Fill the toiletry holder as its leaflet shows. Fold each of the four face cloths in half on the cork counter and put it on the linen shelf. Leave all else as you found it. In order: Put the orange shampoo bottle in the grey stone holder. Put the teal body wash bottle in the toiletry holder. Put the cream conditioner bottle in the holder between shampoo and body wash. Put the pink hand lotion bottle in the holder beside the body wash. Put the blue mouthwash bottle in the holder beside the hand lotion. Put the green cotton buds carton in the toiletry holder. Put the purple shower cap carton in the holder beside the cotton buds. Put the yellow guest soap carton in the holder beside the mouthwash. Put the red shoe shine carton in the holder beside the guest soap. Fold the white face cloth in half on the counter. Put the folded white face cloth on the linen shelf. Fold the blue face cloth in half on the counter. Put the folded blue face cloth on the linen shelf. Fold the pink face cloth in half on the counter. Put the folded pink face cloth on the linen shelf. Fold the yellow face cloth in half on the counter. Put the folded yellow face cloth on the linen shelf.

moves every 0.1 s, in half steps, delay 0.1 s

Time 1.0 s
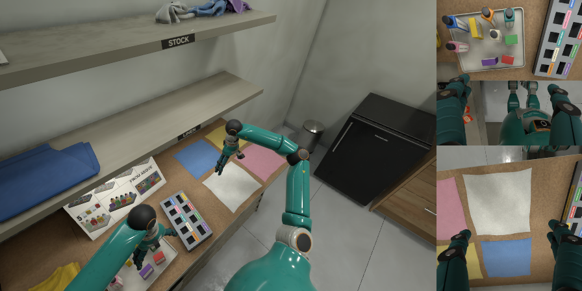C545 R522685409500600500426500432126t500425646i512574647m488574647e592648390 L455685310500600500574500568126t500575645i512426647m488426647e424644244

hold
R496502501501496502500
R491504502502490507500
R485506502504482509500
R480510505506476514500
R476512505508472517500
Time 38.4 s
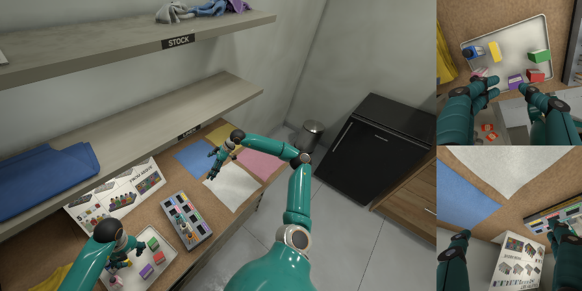C545 R498695414447585496508500400126t500425646i512574647m488574647e599658393 L431699306500600500586500551029t500523645i512477646m488478647e419654233

Lt500495500i500504500m500505500
Lt500495500i500504500m500505500
Lt500495500i500504500m500505500
Lt500495500i500504500m500505500
Lt500495500i500504500m500505500
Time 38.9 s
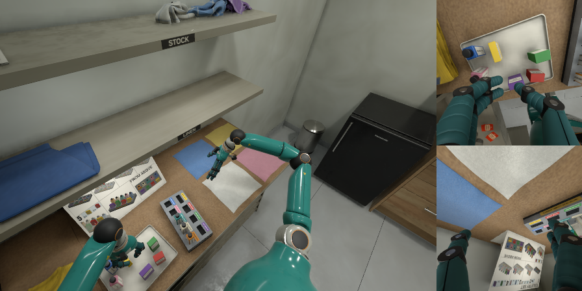C545 R498695414447585496508500400126t500425646i512574647m488574647e599658393 L431699306500600500586500551015t500515645i512482646m488485647e419654233

Lt500495500i500504500m500505500
Lt500495500i500504500m500505500
Lt500495500i500504500m500505500
Lt500495500i500504500m500505500
Li500504500m500505500
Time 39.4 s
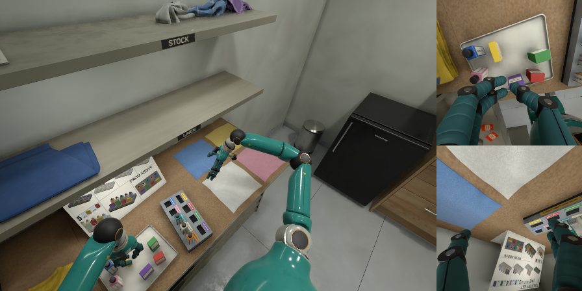C545 R498695414447585496508500400126t500425646i512574647m488574647e599658393 L431699306500600500586500551001t500508646i512488646m488492647e419654233

Li500504500
Li500504500
Li500504501
Lt500498499i500500499m500502499
Lt500495498i500502499m500504498
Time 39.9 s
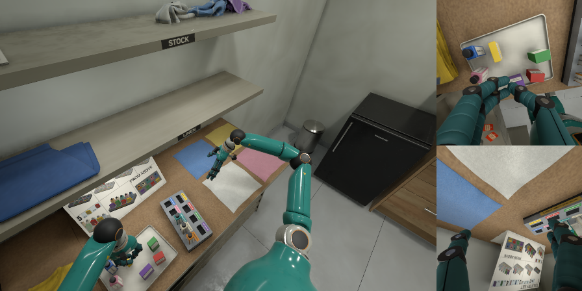C545 R498695414447585496508500400126t500425646i512574647m488574647e599658393 L431699306500600500586500551000t500506646i512493647m488495647e419654233

Lt500492496i500504497m500507497
Lt500490495i500506497m500508496
L499500498t500498499i500501500m500503499
L497500495 B500498500
L494500492 B500496500
L492498491 B500495500
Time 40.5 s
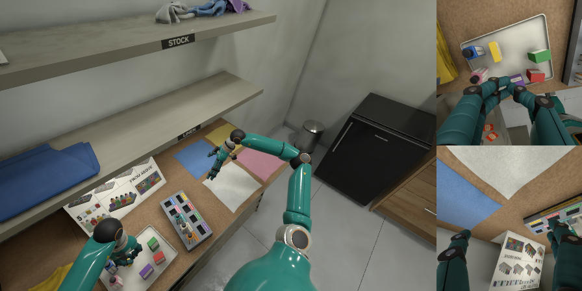C545 R499695414447585496508500400126t500425646i512574647m488574647e600658393 L430699306500600500586500551000t500504645i512494646m488496647e420654233

L491498489 B500493500
L487500486 B500492500
L485500485 B500490500
L484500485 B500489500
L484500485 B500488500
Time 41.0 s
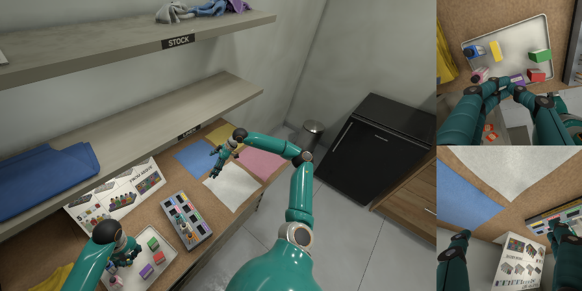C545 R502695417447585496508500400126t500425646i512574647m488574647e603658397 L430699306500600501586499551000t500504645i512494646m488496647e423655232

L482500484 B500486500
L478500481 B500485499
L479500479 B500485499
L479500479 B500485500
L475500478 B500484500
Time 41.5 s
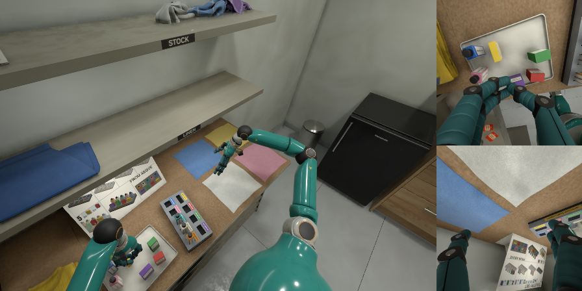C545 R508695423447585496508500400126t500425646i512574647m488574647e609659402 L430699306501600500586499551000t500504645i512494646m488496647e429657232

L475500478 B500484500
L477498479 B500483500
L477500479 B500483500
L477500479 B500484500
L477500479 B500485500
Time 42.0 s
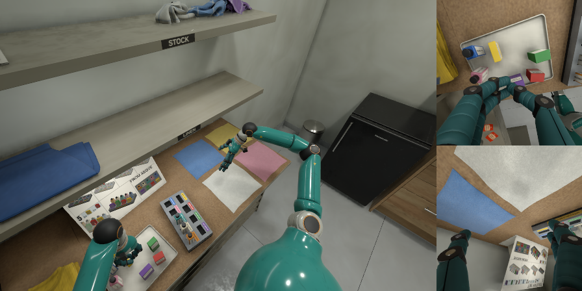C545 R515695429447585496508500400126t500425646i512574647m488574647e616659408 L431699306501600500586499551000t500504645i512494646m488496647e437659233

L477500479 B500485500
L479500479 B500485500
L480500482 B500486500
L482500482 B500488500
L484500485 B500489500
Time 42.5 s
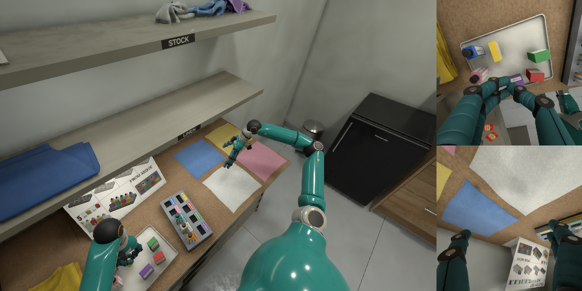C545 R520695434447585496508500400126t500425646i512574647m488574647e621659413 L431699306500600500586499551000t500504645i512494646m488496647e443660235

L485500487 B500490500
R500500500 L487500488 B500491500
L488500490 B500493500
L492500491 B500494500
L493500494 B500496500
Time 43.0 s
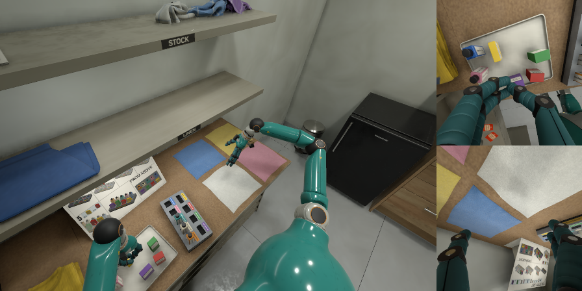C545 R524695437447585496508500400126t500425646i512574647m488574647e625658416 L431699306501600500586499551000t500504645i512494646m488496647e447661236

L497500497
hold
hold
hold
hold
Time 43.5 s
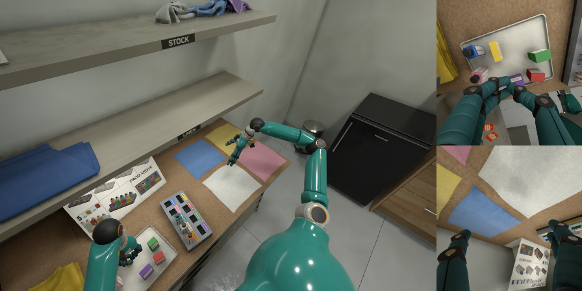C545 R524695437447585496508500400126t500425646i512574647m488574647e625658416 L430699306500600500586499551000t500504645i512494646m488496647e447661236

L497500497
L490502491
L484502485500502500500t500501500i500499500m500500499
L480502484t500504500i500498500m500497499
L480504482t500511501i500492501m500490500
L480504482500502500500t500506501i500497501m500495501
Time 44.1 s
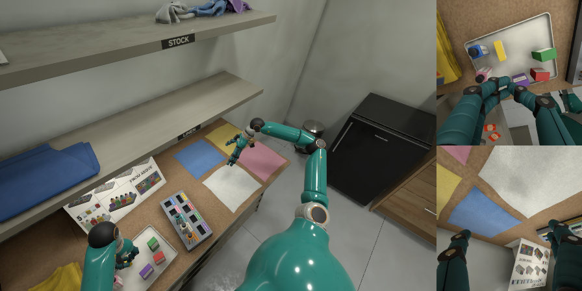C545 R524695437447585496508500400126t500425646i512574647m488574647e625658416 L427699303501600500587499550000t500506645i512493646m488494646e448662233

L480502482t500510501i500492501m500490501
L478502481t500504500i500497500m500496500
L478504481499502502500t500508500i500492500m500492500
L480504482t500502500i500497500m500497500
L480502484500502500500t500506500i500493500m500493500
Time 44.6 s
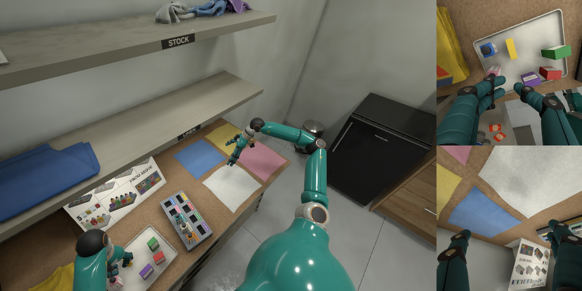C545 R524695437447585496508500400126t500425646i512574647m488574647e625658416 L421700298500600500588500548017t500518646i512484647m488484647e449663231

L480502484t500503500i500497500m500497500
L480504484500502500500t500506500i500493500m500493500
L482506484t500503500i500497500m500497500
L484512485t500506500i500494500m500494500
L487520488t500503500i500497500m500497500
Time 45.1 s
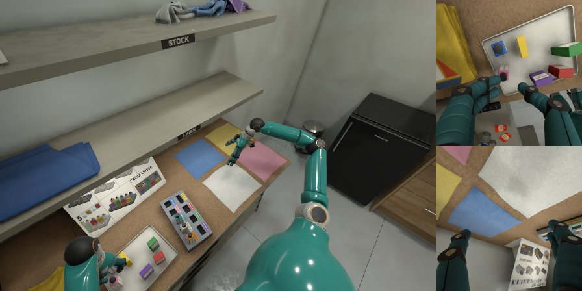C545 R524695437447585496508500400126t500425646i512574647m488574647e625658416 L416701294500600500588500547030t500524646i512477647m488477647e449664229

L492530493t500504500i500496500m500496500
L499538498500502500500
L501542498
L500542500
L500542500
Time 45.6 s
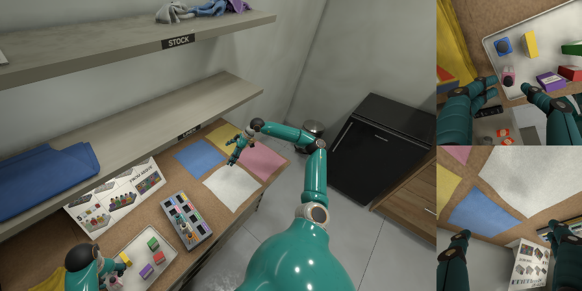C545 R524695437447585496508500400126t500425646i512574647m488574647e625658416 L414711292500600500589500546038t500528646i512473647m488473647e450665227

L500540500
L500532500
L500522500
L500512500
hold
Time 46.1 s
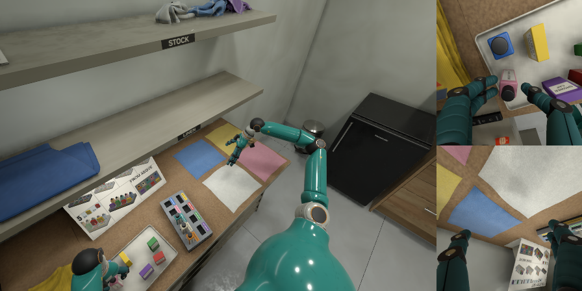C545 R524695437447585496508500400126t500425646i512574647m488574647e625658416 L415719292500600500589500546039t500529646i512473647m488473647e450666226

hold
hold
Lt500494500i500506500m500505500
hold
Lt500494500i500506500m500505500
Lt500494500i500506500m500505500
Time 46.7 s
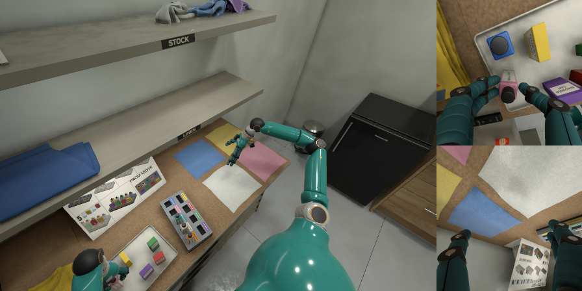C545 R524695437447585496508500400126t500425646i512574647m488574647e625658416 L414719292500600500589500546028t500523646i512478647m488477647e450666226

Lt500494500i500506500m500505500
Lt500499500i500501500m500502500
Lt500494498i500504498m500504499
Lt500490496i500508497m500507498
Lt500486494i500511496m500510496
Lt500487495
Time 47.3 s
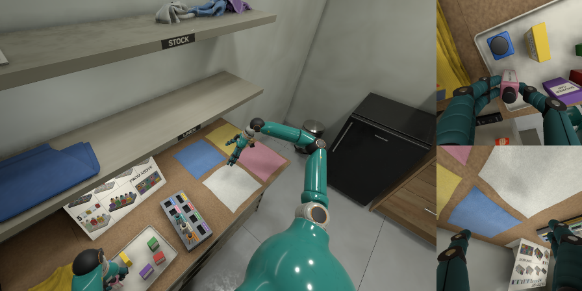C545 R524695437447585496508500400126t500425646i512574647m488574647e625658416 L414719292500600500589500546024t500520646i512480647m488479647e450666226

Lt500487495i500511496m500510496
Lm500510497
hold
hold
L500486500
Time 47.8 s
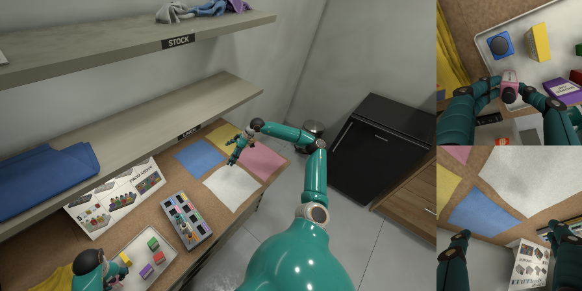C545 R524695437447585496508500400126t500425646i512574647m488574647e625658416 L414719292500600500589500546023t500520645i512480647m488479646e450666226

L500470500
L500452500
L500438500
L499432502
L503432505
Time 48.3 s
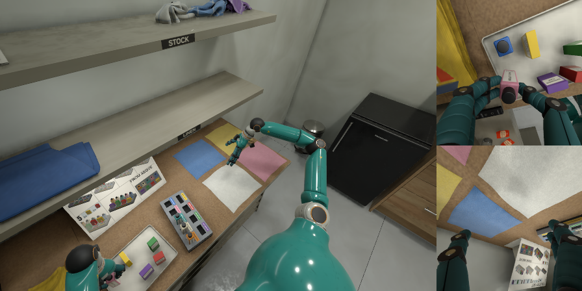C545 R524695437447585496508500400126t500425646i512574647m488574647e625658416 L414706292500600501589500546023t500520645i512480647m488479646e450664228

L510434515498498499500
L520438533e490480535
L532462555500496500500
L541486574500494500500
L545500582500494500500
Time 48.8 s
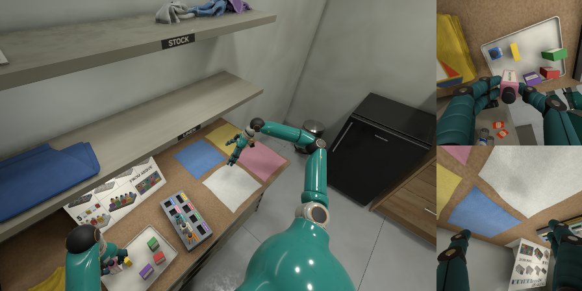C545 R524695437447585496508500400126t500425646i512574647m488574647e625658416 L421694304500600500587500549023t500520645i512480647m488479646e447660238

L545500582500494500500
L546500580500494500500e491482560
L546502580500496500500
L547500580500496500500
L545500582502494501500
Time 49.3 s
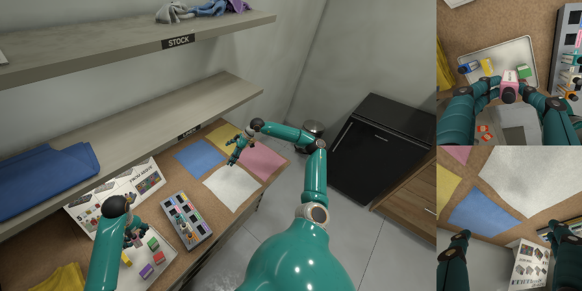C545 R524695437447585496508500400126t500425646i512574647m488574647e625658416 L434694326500600499585501553023t500520645i512480647m488479646e444657255

L545500582502494499500
L546500580501494498500
L546500580500494500500
L547500582500494500500e514486575
L547500582502494501500e518486576
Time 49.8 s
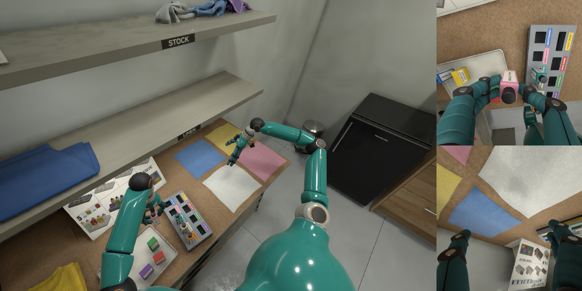C545 R524695437447585496508500400126t500425646i512574647m488574647e625658416 L446694348500600500581500558023t500520645i512480647m488479646e445654275

L546502580502494501500e520490575
L538518569
L532536555500496500500
L518552532
L507558512
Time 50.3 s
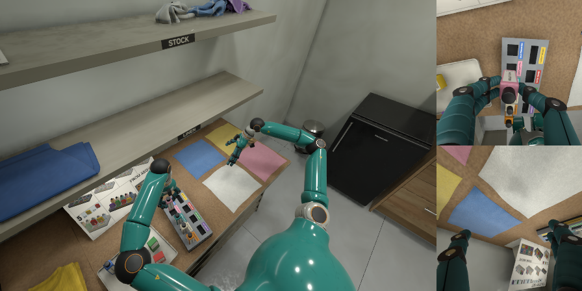C545 R524695437447585496508500400126t500425646i512574647m488574647e625658416 L456701364500600500579500561023t500520645i512480647m488479646e449655291

L500552500
L501538498
L500520500
hold
hold
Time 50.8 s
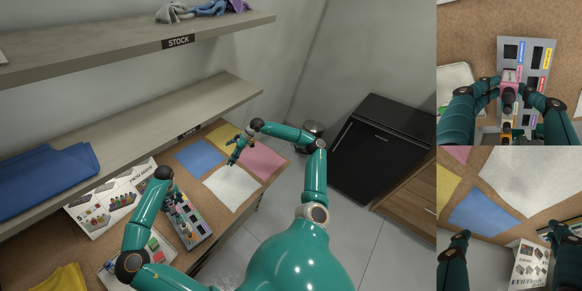C545 R524695437447585496508500400126t500425646i512574647m488574647e625658416 L456709365500600500579500561023t500520645i512480647m488479646e447659290

hold
L500500500
L502504501
L502510499
L501514498
L500518500
L500520500
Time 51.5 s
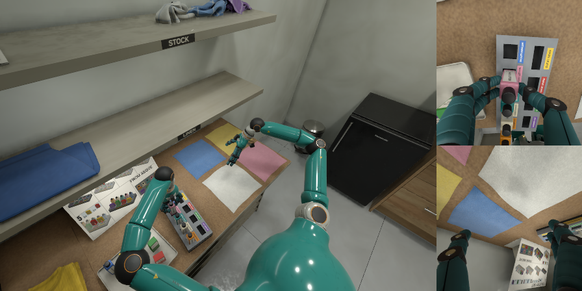C545 R524695437447585496508500400126t500425646i512574647m488574647e625658416 L456712364500600500579500561023t500520645i512480647m488479646e447660290

L500522500
L500522500
L500518500
L500512500e501498498
L500506500
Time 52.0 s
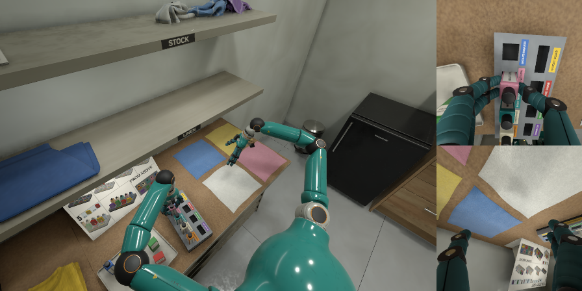C545 R524695437447585496508500400126t500425646i512574647m488574647e625659416 L456717364500600500579500561023t500520645i512480647m488479646e446662290

L500502500
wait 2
Lt500494498i500506499m500505499
Lt500499500i500500501m500501500
Lt500501500i500498500m500498500
Lt500503500i500497500m500497500
Lt500504500i500496500m500496500
Lt500506500i500495500m500495500
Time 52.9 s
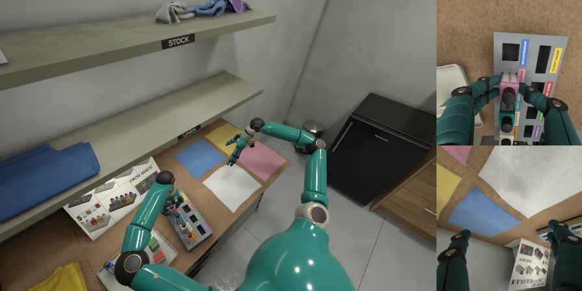C545 R524695437447585496508500400126t500425646i512574647m488574647e625659416 L456718364500600500579500561029t500523646i512477647m488476647e446662290

Lm500497500
hold
hold
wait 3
L500488500
L500476500
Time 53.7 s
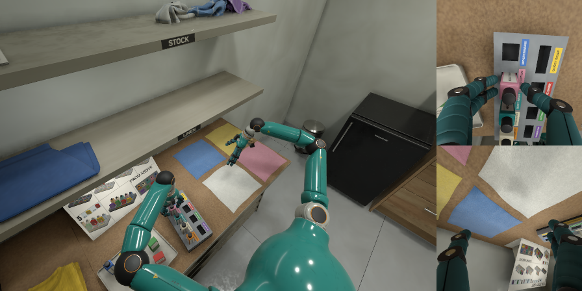C545 R524695437447585496508500400126t500425646i512574647m488574647e625659416 L456718364500600500579500561037t500528646i512473647m488473647e446661290

L500460500
L500450500
L500440500
L497438495
L480450475502498501500
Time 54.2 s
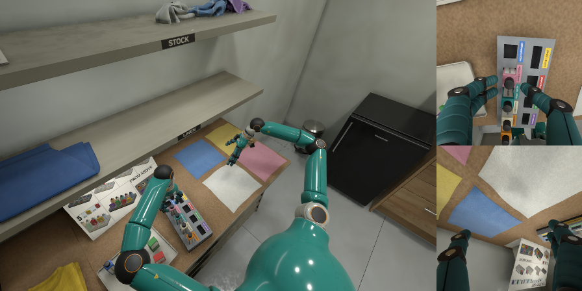C545 R524695437447585496508500400126t500425646i512574647m488574647e625659416 L456705364500600500579500561037t500528646i512473647m488473647e448656290

L458468452503494503500
L446484436505492506500e483492429
L443496431505492506500
L441500429505490506500
L440502428505490506500
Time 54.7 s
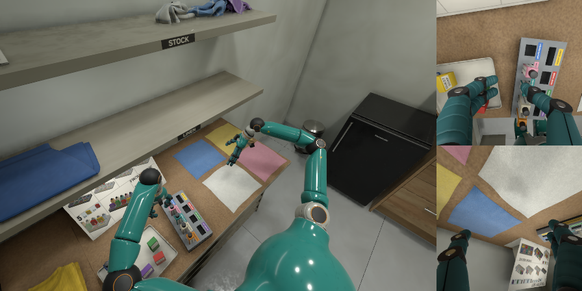C545 R524695437447585496508500400126t500425646i512574647m488574647e625658416 L443699350496600504575500566037t500528646i512473647m488473647e444655272

L440500428505492506500
L441500431503492505500
L441500431503492505500
L441500431505492506500t500501500m500499500
L441500429505490506500
